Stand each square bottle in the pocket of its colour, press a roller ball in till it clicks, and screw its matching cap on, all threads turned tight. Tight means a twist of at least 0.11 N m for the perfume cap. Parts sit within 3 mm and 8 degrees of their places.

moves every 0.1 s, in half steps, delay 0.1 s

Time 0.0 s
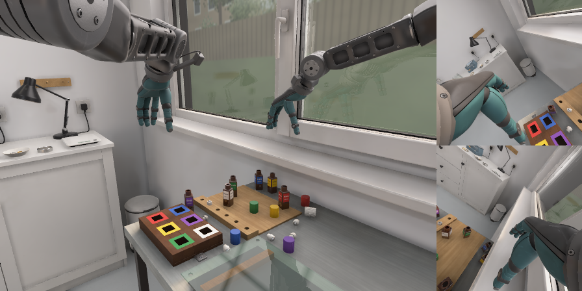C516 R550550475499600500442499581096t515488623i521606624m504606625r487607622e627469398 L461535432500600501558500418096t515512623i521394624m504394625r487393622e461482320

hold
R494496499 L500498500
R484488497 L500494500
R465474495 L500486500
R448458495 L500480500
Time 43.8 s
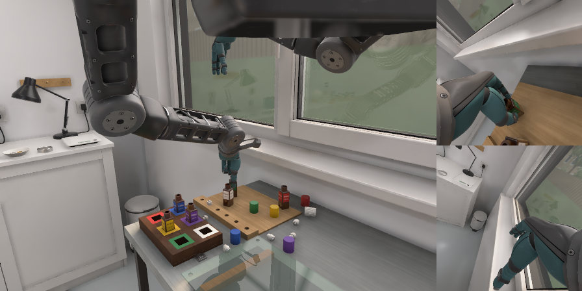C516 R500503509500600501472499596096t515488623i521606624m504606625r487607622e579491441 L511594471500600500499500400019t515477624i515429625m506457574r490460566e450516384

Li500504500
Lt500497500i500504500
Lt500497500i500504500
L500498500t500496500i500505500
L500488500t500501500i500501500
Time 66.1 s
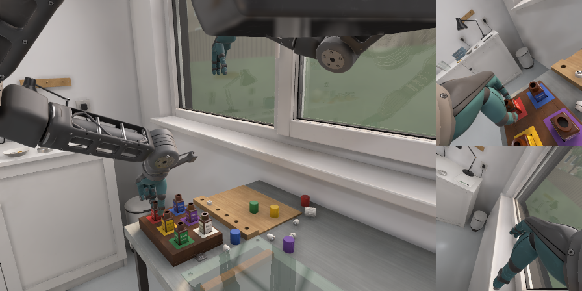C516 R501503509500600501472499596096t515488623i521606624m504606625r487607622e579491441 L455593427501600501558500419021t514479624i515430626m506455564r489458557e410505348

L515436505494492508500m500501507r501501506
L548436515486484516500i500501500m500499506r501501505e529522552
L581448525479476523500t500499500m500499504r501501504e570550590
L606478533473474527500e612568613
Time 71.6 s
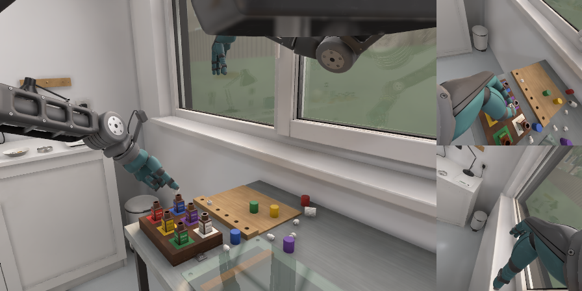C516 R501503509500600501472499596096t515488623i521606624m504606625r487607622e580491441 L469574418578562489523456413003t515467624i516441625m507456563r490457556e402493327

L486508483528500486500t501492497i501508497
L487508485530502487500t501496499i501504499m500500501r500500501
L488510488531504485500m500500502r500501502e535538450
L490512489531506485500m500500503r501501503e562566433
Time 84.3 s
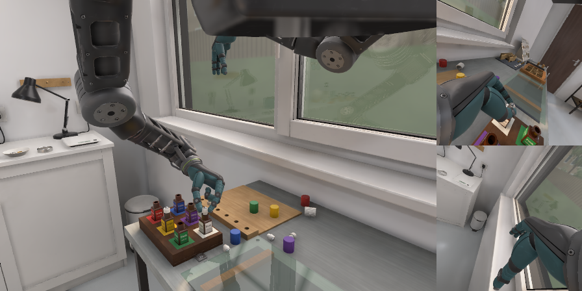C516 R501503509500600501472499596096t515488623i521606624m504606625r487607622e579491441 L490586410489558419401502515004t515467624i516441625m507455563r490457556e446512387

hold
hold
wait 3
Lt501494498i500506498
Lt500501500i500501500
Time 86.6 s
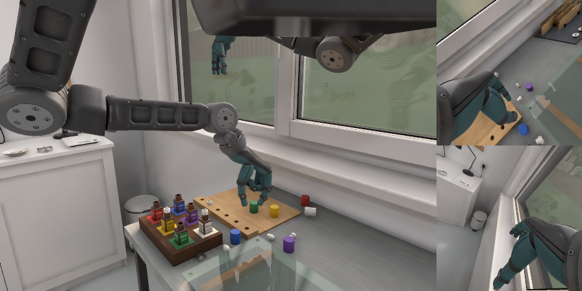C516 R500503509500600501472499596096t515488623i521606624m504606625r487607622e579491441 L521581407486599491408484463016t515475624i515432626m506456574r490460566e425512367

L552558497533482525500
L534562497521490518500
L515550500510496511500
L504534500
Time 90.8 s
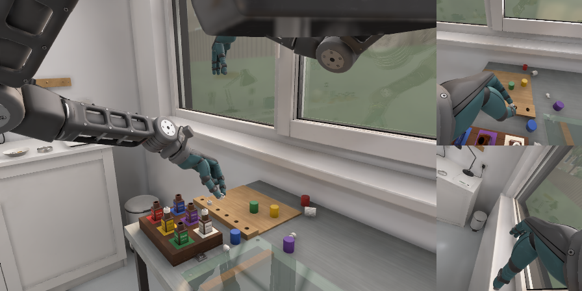C516 R500503509500600501472499596096t515488623i521606624m504606625r487607622e580491441 L497580424547580464453489413002t515466624i516441626m506456567r490459559e413506352

L403488536486464442500t501493498i501507498m500500499r500499499
L406494535490462439500t501492498i501508498m500500498r500499498
L417504529493462440500t501491497i501509497r500499498
L430512524495468447500t501489497i502511496m500499498r500499498
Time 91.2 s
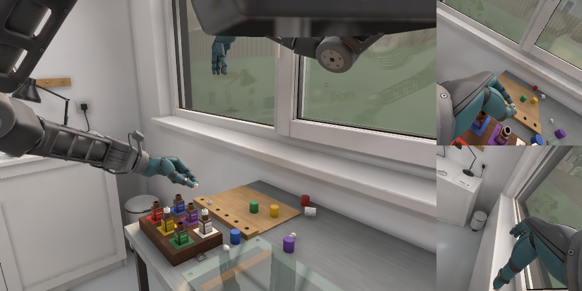C516 R500503509500600501472499596096t515488623i521606624m504606625r487607622e580491441 L475577433586546477477494403002t515466624i516442626m506456565r490458558e417512343

L451522518498478464500m500499498
L470528513499490482500
L486528507499496493500t501490497i501508497r500500499
L496520505t501494498i500505498
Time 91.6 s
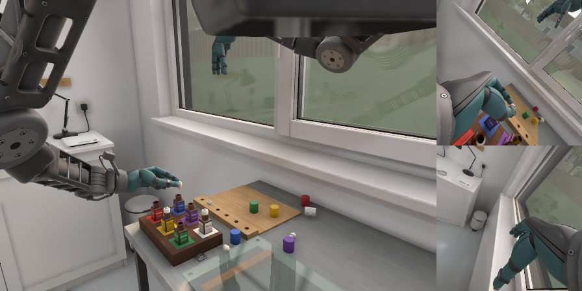C516 R501503509500600501472499596096t515488623i521606624m504606625r487607622e579491441 L466581437596526488489496401002t515466624i516442625m507455563r490457557e424518347

L499512502t501495499i500504499m500501501r500501501
Lm500501502r500501502
Lm500501503
Lr500500502
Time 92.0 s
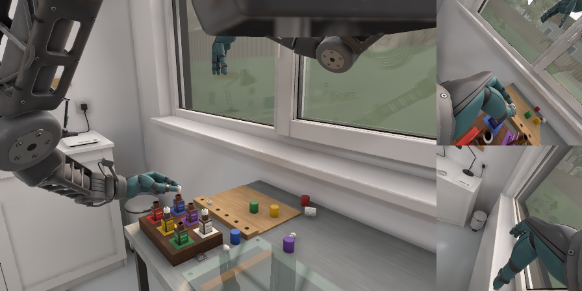C516 R501503509500600501472499596096t515488623i521606624m504606625r487607622e579491441 L466583437596525489489496401003t515466624i516441626m507456564r490458557e426519348

hold
hold
L500506500501500498500
L499510502500500496500
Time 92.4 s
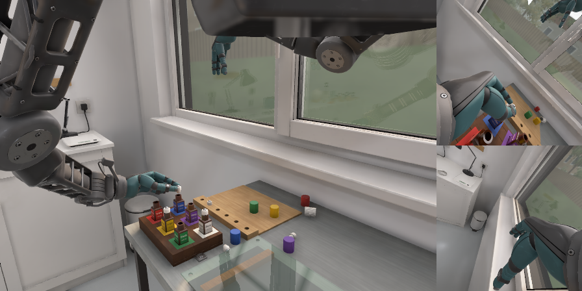C516 R500503509500600501472499596096t515488623i521606624m504606625r487607622e579491441 L466583437596525488489496401002t515466624i516441626m507456566r490458559e426519348

L499512502500500496500
L499512502
L498512499
L500510500
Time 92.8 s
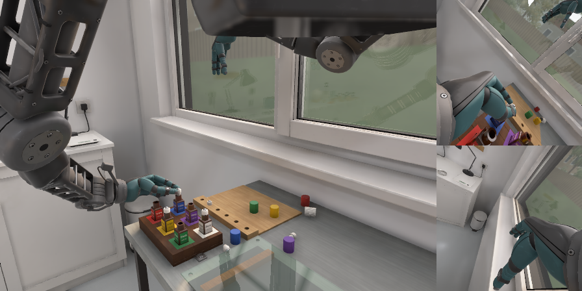C516 R500503509500600501472499596096t515488623i521606624m504606625r487607622e579491441 L466585437597523488489496401002t516466624i516441626m507456566r490458559e428520351

L503510499i501506498r500501500
L502506501i501505498
hold
hold
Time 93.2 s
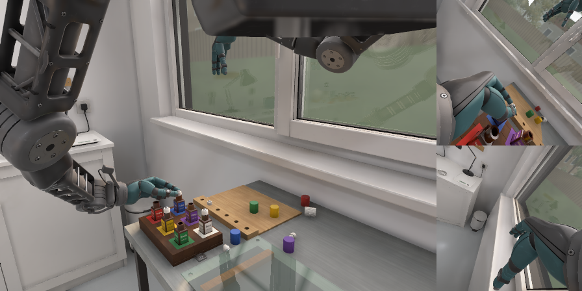C516 R501503509500600501472499596096t515488623i521606624m504606625r487607622e579491441 L466587437597523488489496401002t516466624i516441625m507456566r490459559e429520352

hold
hold
hold
Lt500498499i500502499
Lt501500500i500501500
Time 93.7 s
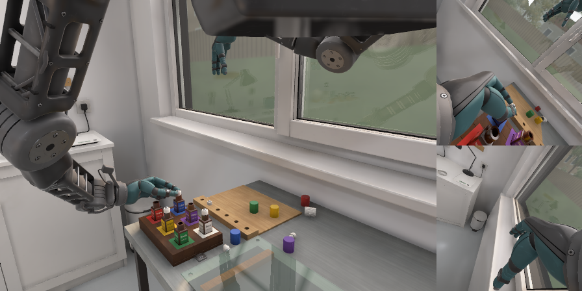C516 R501503509500600501472499596096t515488623i521606624m504606625r487607622e579491441 L466587437597523488489496401003t516466624i516441625m507456566r490459559e429520352

Lt500502500i500498500
L500498500t500504500i500496500
L500486500t499508500i499491500m500500502r500500502
L501472498501502503500m500499503r500501504
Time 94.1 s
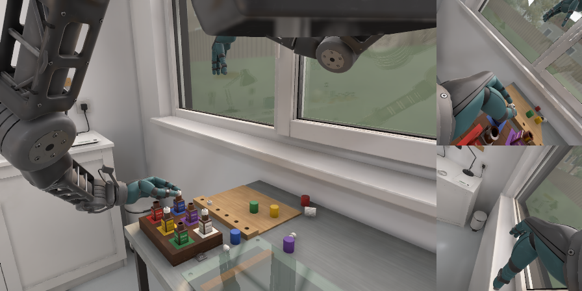C516 R501503509500600501472499596096t515488623i521606624m504606625r487607622e579491441 L466586438597523488489496401009t515470625i516437625m507456567r490459559e428520351

L508460492504514517500m500499504r500501505
L518452484506526531500r500501504e439458475
L535454470511538549500r500500503e427442477
L551462453518546558500m499500502
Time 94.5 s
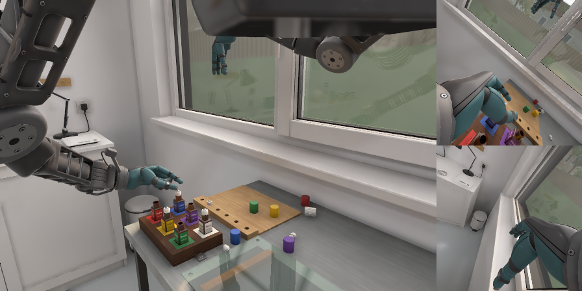C516 R500503509500600501472499596096t515488623i521606624m504606625r487607622e579491441 L469578434587543475474497404017t515475625i515431626m507455570r490460565e417512346

L567472438526548560500
L575484428530548557500m500500502r500500501
L578496423533548554500
L578508421537546551500m500500502
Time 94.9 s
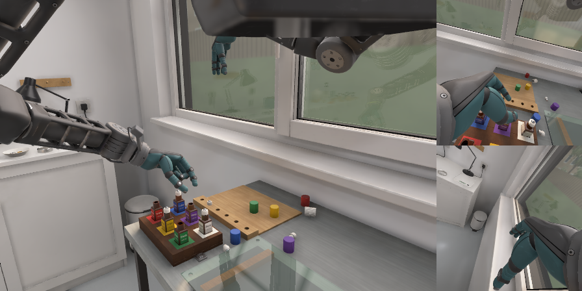C516 R501503509500600501472499596096t515488623i521606624m504606625r487607622e579491441 L480575421555575464447498415017t515475625i515431626m506455572r490460566e409504343

L576520422541546546500
L571530422542544543500m500501501
L564542428547544538500t500499500m500501501
L557554435548544534500
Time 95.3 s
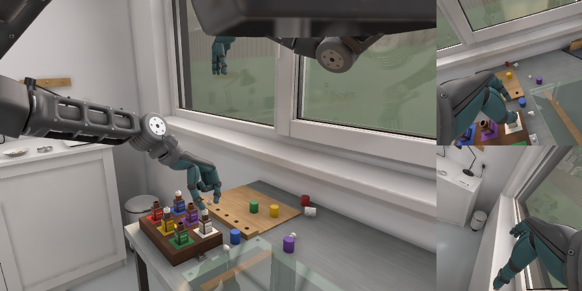C516 R501503509500600501472499596096t515488623i521606624m504606625r487607622e579491441 L494581405518596478424500435017t515475625i515431626m506456574r490460566e407501341

L543564451537534525500
L528566466524520515500
L512554483512508507500
L503536493
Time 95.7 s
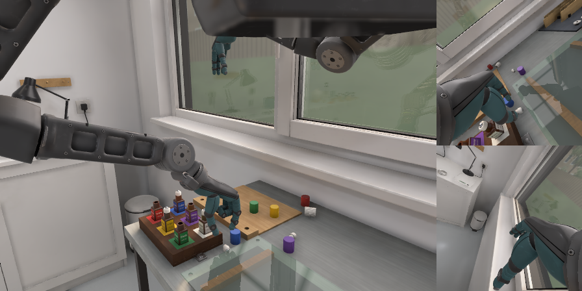C516 R501503509500600501472499596096t515488623i521606624m504606625r487607622e579491441 L501594396501600500412501453016t515474625i515431626m506457574r490460566e414509336

L501520498
hold
hold
hold
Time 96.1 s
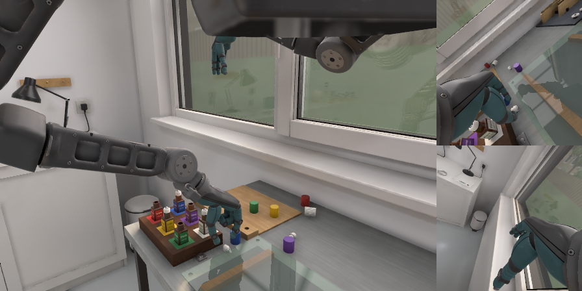C516 R501503509500600501472499596096t515488623i521606624m504606625r487607622e579491441 L501597396500600500412500453016t515474625i515431626m506457574r490460566e415510336

hold
L503506503500496500500
L505516504500494500500
L507528503500494500500
L505536502500494500500
L504532502
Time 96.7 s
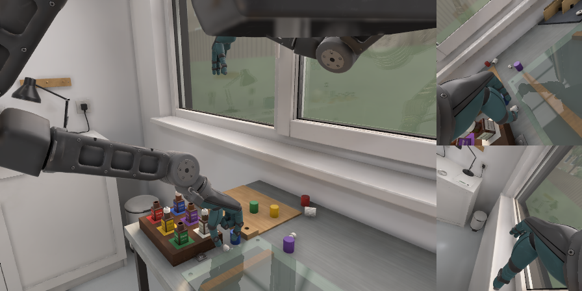C516 R501503509500600501472499596096t515488623i521606624m504606625r487607622e579491441 L502601397500600500414500450016t515474625i515431626m506457574r490460566e418513336

L500522500
L500512500
hold
hold
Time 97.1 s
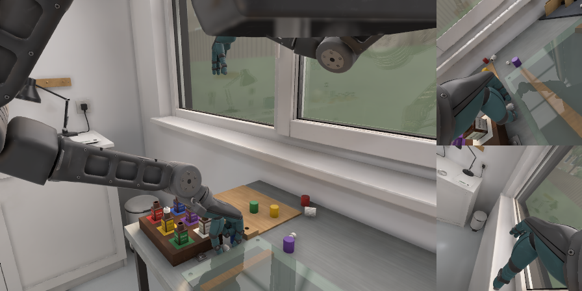C516 R501503509500600501472499596096t515488623i521606624m504606625r487607622e579491441 L503605397500600500414501448016t515474625i515431626m506457574r490460566e419514336

hold
hold
Lt500495500i500506500
L500500500500498500500
Lt500495500i500506500
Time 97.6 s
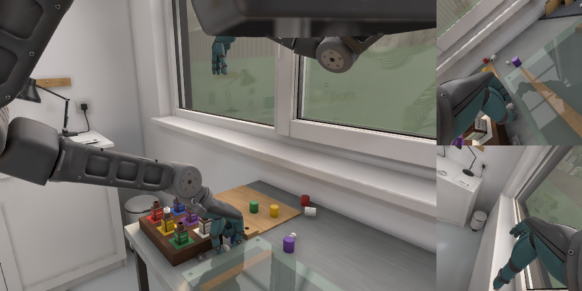C516 R501503509500600501472499596096t515488623i521606624m504606625r487607622e579491441 L503605397500600500415501448010t515471625i515435626m506457574r490460566e419515336

L500500500500500500500t500495500i501506500
Lt500495500i501506500
Lt500495500i501506500
Lt500497499i500504499
